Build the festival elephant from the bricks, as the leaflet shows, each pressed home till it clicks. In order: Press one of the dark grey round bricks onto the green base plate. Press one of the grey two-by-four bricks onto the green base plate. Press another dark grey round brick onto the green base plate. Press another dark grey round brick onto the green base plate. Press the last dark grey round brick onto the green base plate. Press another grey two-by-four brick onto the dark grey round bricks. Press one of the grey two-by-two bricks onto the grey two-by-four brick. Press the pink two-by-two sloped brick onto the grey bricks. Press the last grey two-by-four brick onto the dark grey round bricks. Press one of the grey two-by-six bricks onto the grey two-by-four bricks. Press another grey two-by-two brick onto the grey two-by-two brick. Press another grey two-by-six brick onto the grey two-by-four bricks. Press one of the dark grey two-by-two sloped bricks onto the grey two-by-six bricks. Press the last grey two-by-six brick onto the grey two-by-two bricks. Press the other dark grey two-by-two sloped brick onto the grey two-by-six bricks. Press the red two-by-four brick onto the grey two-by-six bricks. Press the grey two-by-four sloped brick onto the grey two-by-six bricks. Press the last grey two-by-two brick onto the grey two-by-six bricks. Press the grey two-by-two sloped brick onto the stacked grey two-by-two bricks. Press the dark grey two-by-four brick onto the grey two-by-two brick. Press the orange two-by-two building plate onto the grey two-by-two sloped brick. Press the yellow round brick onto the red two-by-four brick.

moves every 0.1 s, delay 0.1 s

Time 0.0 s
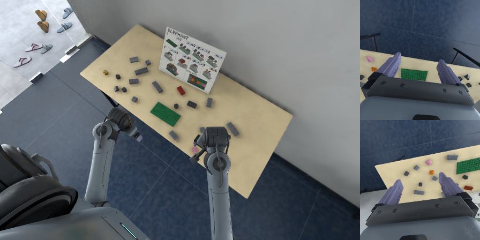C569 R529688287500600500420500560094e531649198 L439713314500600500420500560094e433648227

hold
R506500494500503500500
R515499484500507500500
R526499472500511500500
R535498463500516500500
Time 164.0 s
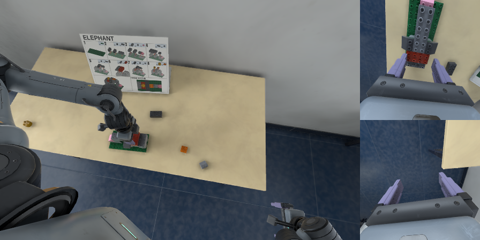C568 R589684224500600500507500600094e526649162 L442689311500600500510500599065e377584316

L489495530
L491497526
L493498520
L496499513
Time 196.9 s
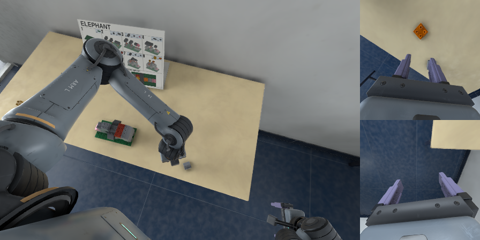C570 R596684217500600500506500600094e535649155 L505694272500600500596500528047e458596321

L526512488500495500500e526509488
L514512494
L505510499500499499500
L500508500
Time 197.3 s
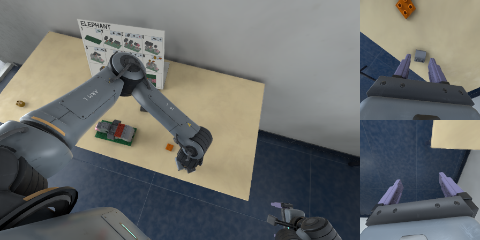C570 R596684217500600500506500600094e535649155 L513699269500600500594500533047e466600317

hold
hold
hold
L499505501
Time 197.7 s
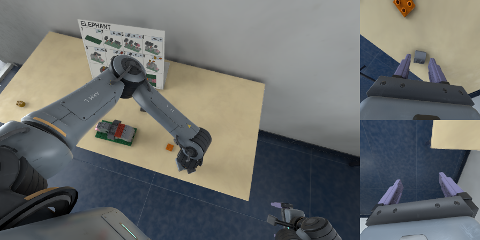C570 R596684217500600500506500600094e535649155 L513700269500600500594500533047e465600316

L498511501500501501500
L498514500
L500513499500500500460
L500509500500500499460
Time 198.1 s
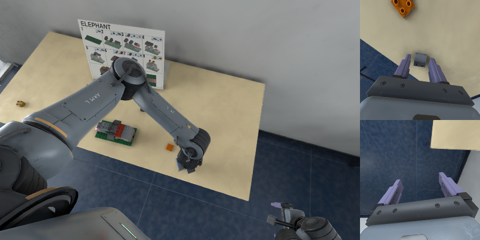C570 R596684217500600500506500600094e535649155 L512706269500600500595500532047e465603315

L500504500500500500460
L499501501500500500500
hold
L500500500500500500464
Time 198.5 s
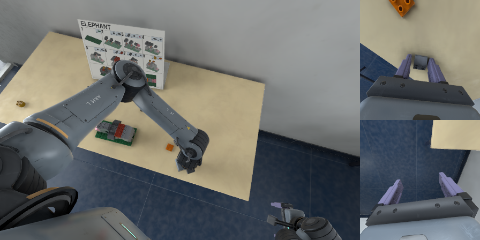C570 R596684217500600500506500600094e535649155 L512707269500600500595500532031e465603315

hold
hold
hold
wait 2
L497491501500499500500
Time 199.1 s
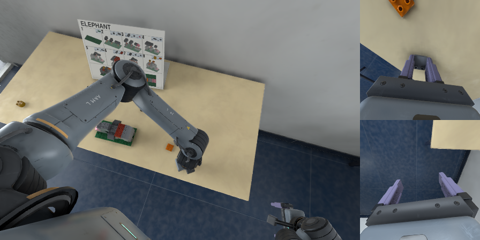C570 R596684217500600500506500600094e535649155 L512707269500600500595500532031e465604315

L492483503500497500500
L478481510500493500500
L464481516500489500500e464485517
L453482520500486500500e452483518
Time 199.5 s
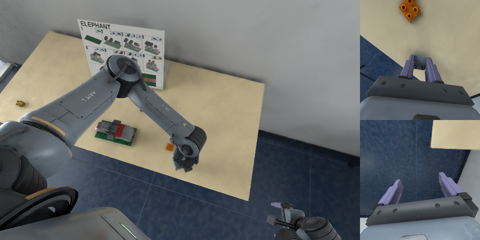C570 R597684217500600500506500600094e535649155 L505700272500600500592500540031e455599320

L449483521500485501500e445483515
L448483521500486501500e439483510
L449483521500486500500e435480505
L448484522500485500500e432478498
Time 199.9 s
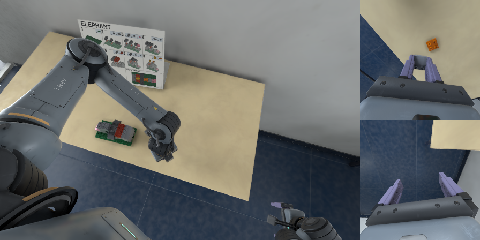C570 R596684217500600500506500600094e535650155 L483692281500600500581500559031e428590325

L448484522500486500500e429476491
L449483522500486500500
L449484521500485500500
L448485522500485500500
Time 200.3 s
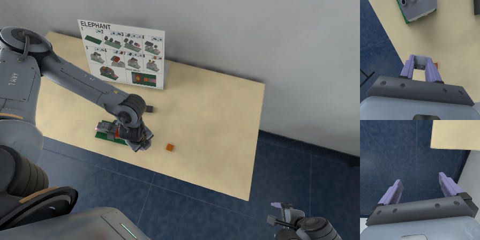C570 R596684217500600501506500600094e535650155 L460684290500600500566500576031e396580317

L447487523500486501500
L447489522500486501500
L447490522500485500500
L446493523500485500500
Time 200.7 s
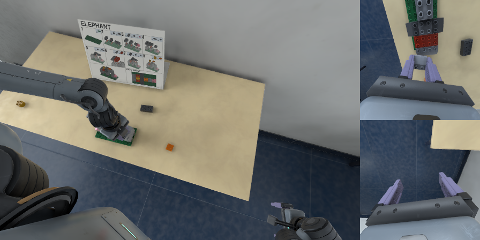C570 R596684217500600500506500600094e535649155 L433678301500600500544500590031e370570296

L447497522500486500500
L453501520500487500500e478491463
L461504517500489500500e486496474
L476509511500493500500
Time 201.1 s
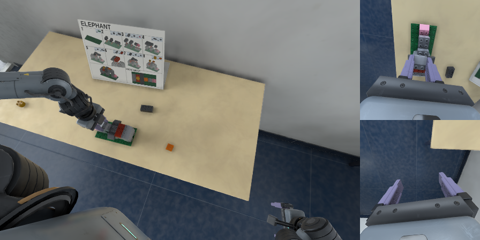C570 R596684217500600500506500600094e535649155 L414678309501600500528500596031e360565279

L489513505500496501500
L497512502
L499508500
L500504499
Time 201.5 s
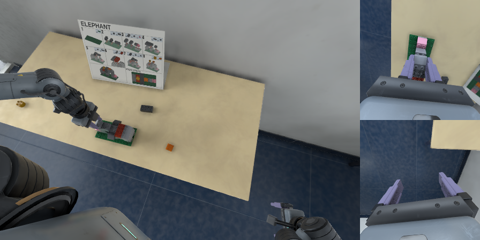C570 R596684217500600500506500600094e535649155 L409683311500600500522500597031e361566281

L500502500
L501502501
hold
hold
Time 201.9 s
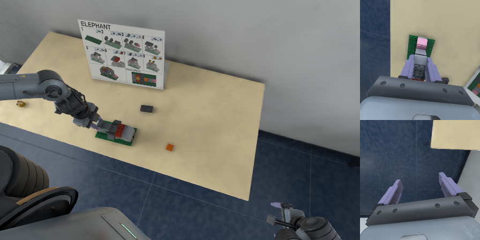C570 R596684217500600500506500600094e535649155 L409684311500600500523500597031e361566282

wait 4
L500502499
L500503499
L500504500
L500503500
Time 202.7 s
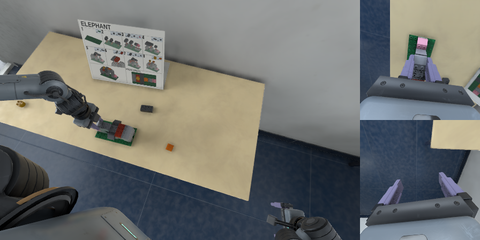C570 R596684217500600500506500600094e535649155 L409685311500600500522500597031e362566282

L500504500
L500506500
L500507500
L500509500
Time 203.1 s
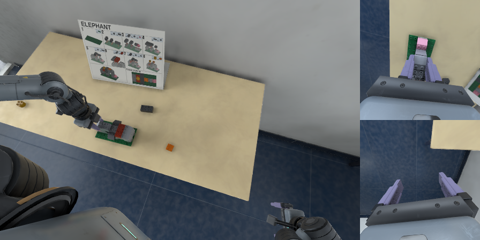C570 R596685217500600500506500600094e535649155 L410685311500600500523500597031e362566283

L500509500501500500500
hold
L500504499
hold
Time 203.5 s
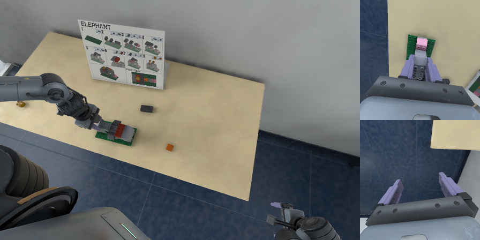C570 R596684217500600500506500600094e535649155 L409687311500600500523500597031e362566283

hold
L500504499
L500505499
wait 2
L500507499
hold
L500508499
